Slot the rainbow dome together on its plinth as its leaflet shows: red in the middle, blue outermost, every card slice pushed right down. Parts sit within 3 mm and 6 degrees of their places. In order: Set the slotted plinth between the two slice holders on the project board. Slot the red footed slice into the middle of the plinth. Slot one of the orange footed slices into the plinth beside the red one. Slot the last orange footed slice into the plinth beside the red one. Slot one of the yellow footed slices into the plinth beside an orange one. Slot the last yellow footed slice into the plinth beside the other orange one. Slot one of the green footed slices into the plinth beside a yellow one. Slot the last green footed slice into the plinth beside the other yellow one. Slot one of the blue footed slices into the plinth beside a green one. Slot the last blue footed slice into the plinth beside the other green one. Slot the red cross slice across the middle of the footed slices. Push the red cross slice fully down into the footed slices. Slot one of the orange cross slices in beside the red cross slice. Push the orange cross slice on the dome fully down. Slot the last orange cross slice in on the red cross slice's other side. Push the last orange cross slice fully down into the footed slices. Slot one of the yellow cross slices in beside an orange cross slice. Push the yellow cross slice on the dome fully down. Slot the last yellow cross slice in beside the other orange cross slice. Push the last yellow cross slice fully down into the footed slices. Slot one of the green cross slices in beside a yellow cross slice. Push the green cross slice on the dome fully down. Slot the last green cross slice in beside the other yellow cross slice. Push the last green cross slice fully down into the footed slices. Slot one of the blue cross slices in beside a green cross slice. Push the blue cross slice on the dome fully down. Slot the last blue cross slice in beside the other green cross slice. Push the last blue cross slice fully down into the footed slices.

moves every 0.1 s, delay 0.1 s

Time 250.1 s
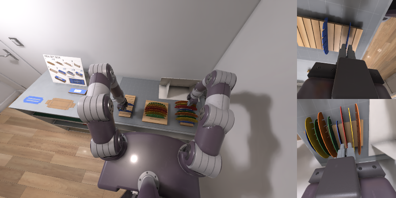C557 R588693360499600500515500599010e574579321 L445701351500600500485499401008e448576330

L500504499
L500501499
hold
hold
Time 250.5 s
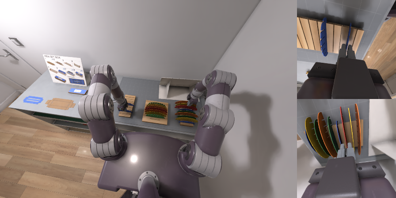C557 R588693360499600500515500599010e574579321 L445703351500600500485500401008e447578331

hold
hold
L501499499
hold
hold
hold
L500499499500500500492
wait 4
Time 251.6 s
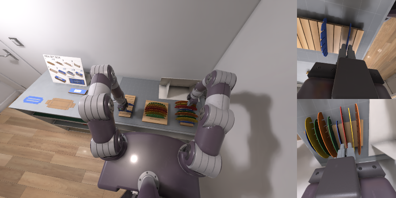C557 R588693360499600500515500599010e574579321 L445703351499600500485500401008e448578331

hold
hold
hold
L500495499
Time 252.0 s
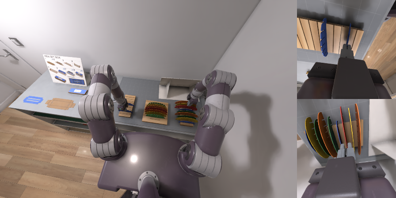C557 R588693360499600500515500599010e574579321 L445703351499600500485500401001e448578331

L500488499
L506481498
L518477497
L531476494
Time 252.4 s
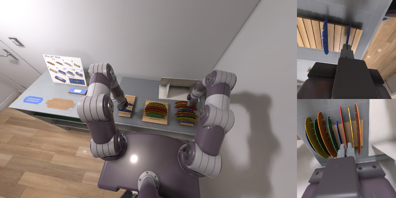C557 R588693360500600500515500599010e574579321 L446699350499600500485500401001e449574329

L541477491
L547481488
L550487485
L550493482
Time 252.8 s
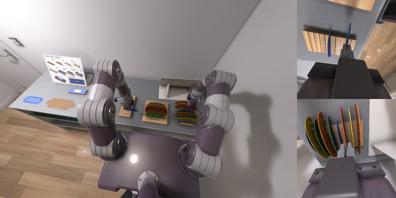C557 R588693360499600500515500599010e574579321 L462689347499600500485500401001e460566324

L549497480
L550499479
L550500479499501498500
L551502480
